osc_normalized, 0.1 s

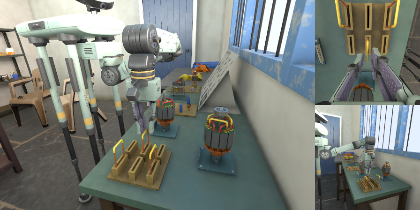R 609 -348 104, -2 0 -100, -99 -12 2, 18. Base. Camera 822 -716 341, -40 84 -37, 91 41 -5

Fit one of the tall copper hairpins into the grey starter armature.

[0.000, 0.000, 0.000, 0.000, 0.000, 0.000, 0.99, 0.000, 0.000, 0.000]
